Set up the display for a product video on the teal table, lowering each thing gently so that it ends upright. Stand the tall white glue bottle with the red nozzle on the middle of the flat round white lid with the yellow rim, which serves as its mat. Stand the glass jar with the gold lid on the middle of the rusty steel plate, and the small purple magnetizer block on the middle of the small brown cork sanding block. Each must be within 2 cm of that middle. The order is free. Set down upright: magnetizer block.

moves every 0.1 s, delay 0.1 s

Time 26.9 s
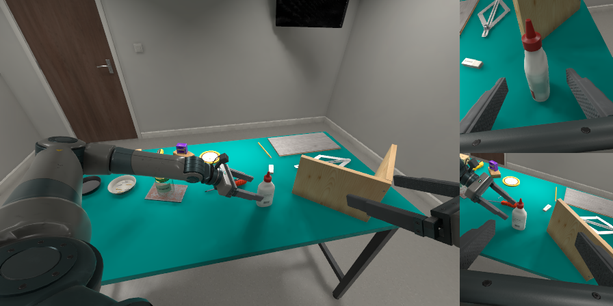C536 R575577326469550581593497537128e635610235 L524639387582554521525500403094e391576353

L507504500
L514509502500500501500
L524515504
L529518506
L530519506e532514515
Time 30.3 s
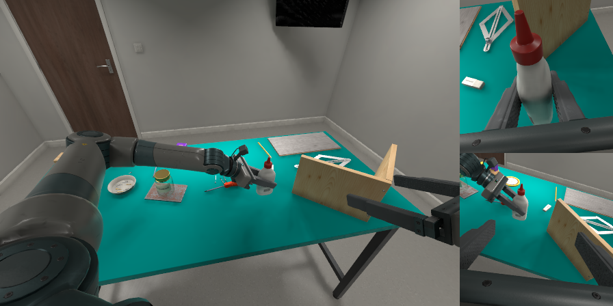C536 R575577326469550581593497537128e635609235 L539635394581554523527500404041e403576361

L460499550500482500500
L458498553500481500500
L457497555501481500500
L457498554501481500500
L456498554501480500500
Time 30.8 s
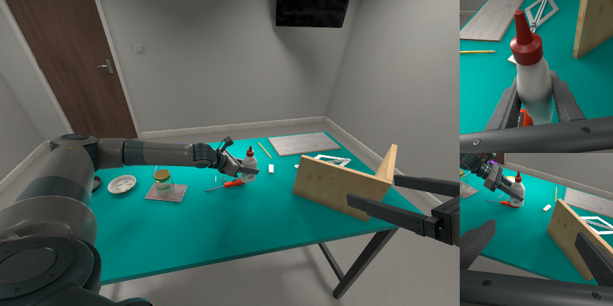C536 R575577326469550581593497537128e635609235 L521635417572554544552500415041e396576356

L456498553500480500500
L456497553500480500500
L456498553500481500500
L456497553501481500500
L456497553501481500500
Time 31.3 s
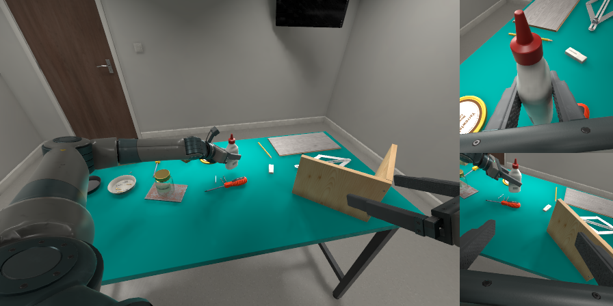C536 R575577326469550581593497537128e635609235 L502635441556555562575499433041e394577355

L456497552501480500500
L456498551500480500500
L460499545500479500500
L465501538500479500500
L471507533501483501500
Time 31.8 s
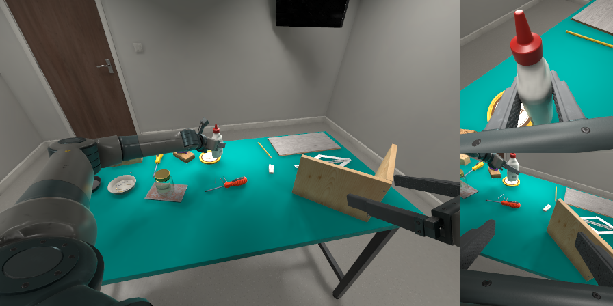C536 R575577326469550581593497537128e635609235 L483635464535555576591499458041e398580357

L474513529501489501500
L480520522
L487523514
L494521506
L499515501
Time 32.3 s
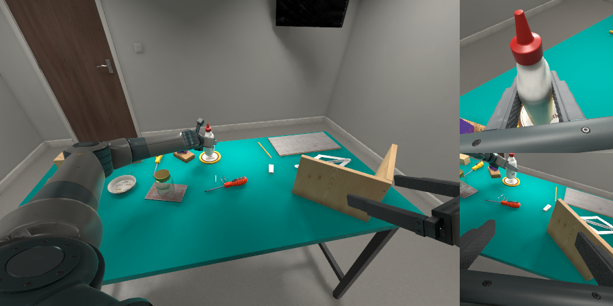C536 R575577326469550581593497537128e635609235 L474643475525554580595500470041e403584358

L501510498
L501506497
hold
L500500498
hold
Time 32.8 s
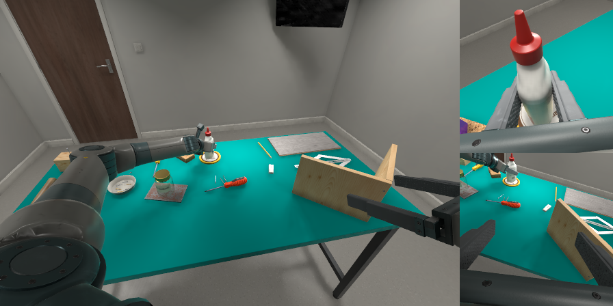C536 R575577326469550581593497537128e635609235 L474647476525554580595500470041e404586358

hold
L500500498500500500540
L500500498500500500540
L500500498500500500540
L501498499500500500512
hold
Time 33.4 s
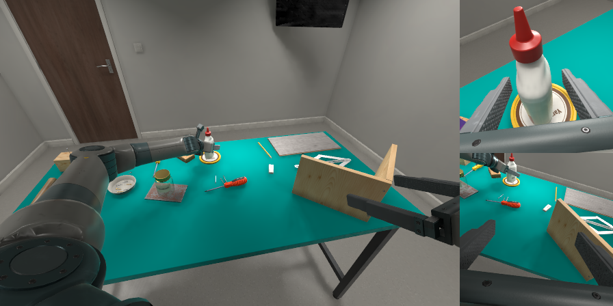C536 R575577326469550581593497537128e635609235 L473648475525554580595500470081e404586358

hold
hold
hold
L499495494
L496490487
L493483477
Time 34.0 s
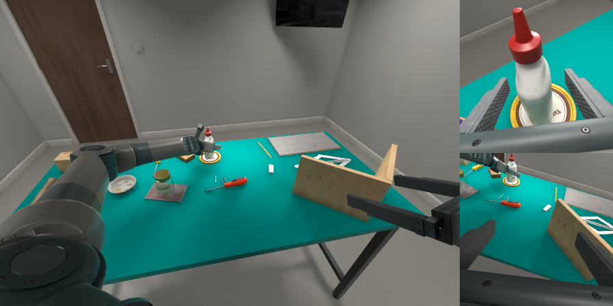C536 R575577326469550581593497537128e635609235 L474647475525554580595500470089e403586358

L489475467
L488470459
L487468456
L488470457
L490473463
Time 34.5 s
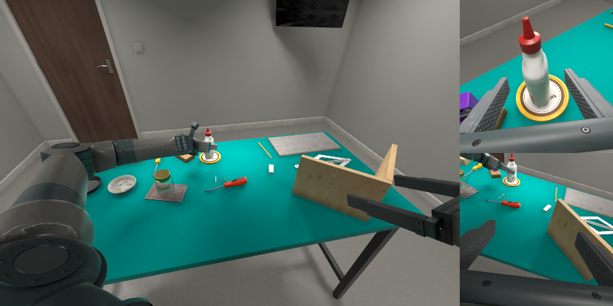C536 R575577326469550581593497537128e635609235 L469637460525554580596500470089e388578351

L492478470
L494483477
L496489484
hold
L499497496
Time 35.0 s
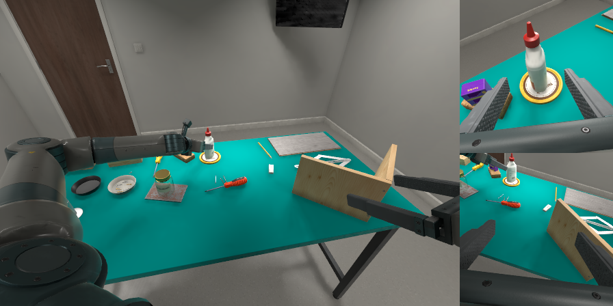C536 R575577326469550581593497537128e635609235 L466629450525554580595500470089e382573347

hold
hold
hold
hold
hold
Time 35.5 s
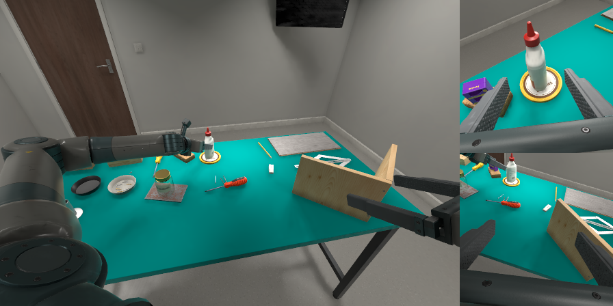C536 R575577326469550581593497537128e635609235 L465629449525554580595500470089e381572346

hold
hold
hold
hold
hold
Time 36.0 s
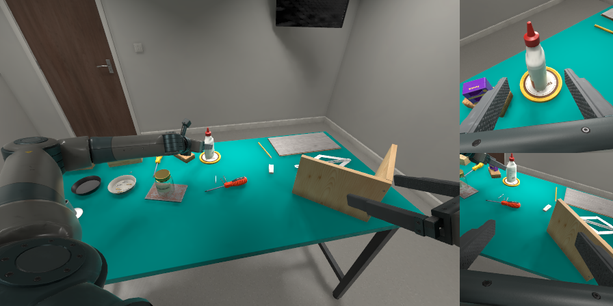C536 R575577326469550581593497537128e635609235 L465629449525554580595500470089e381572346

done
